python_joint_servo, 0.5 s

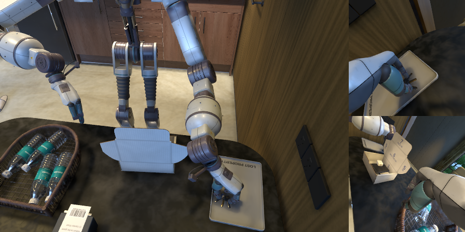R joints 60 61 -73 129 31 -47 43, 545 -123 177, 14 10 -99, 80 58 17, 11, tips 21 36 153, 23 80 155, 8 54 93. L joints 46 25 -16 65 -7 -83 75, 797 503 25, 1 2 -100, -34 -94 -2, 12, tips 21 -35 154, 23 -80 155, 9 -55 84. Torso joints 538. Base. Camera 1261 336 910, -72 -5 -70, -7 100 0
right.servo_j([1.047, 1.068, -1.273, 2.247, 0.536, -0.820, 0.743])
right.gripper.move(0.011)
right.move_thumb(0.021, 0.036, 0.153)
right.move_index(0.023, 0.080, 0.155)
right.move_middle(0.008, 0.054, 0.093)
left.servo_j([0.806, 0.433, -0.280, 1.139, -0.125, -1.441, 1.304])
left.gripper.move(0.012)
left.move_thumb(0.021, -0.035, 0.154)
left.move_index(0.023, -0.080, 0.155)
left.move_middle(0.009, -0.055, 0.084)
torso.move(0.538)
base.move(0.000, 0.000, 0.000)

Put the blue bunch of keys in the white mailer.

right.servo_j([1.048, 1.069, -1.273, 2.249, 0.536, -0.821, 0.743])
right.move_index(0.023, 0.081, 0.155)
left.servo_j([0.817, 0.459, -0.286, 1.211, -0.104, -1.516, 1.284])
left.gripper.move(0.001)
left.move_thumb(0.023, -0.052, 0.150)
left.move_index(0.025, -0.065, 0.151)
left.move_middle(0.009, -0.056, 0.079)
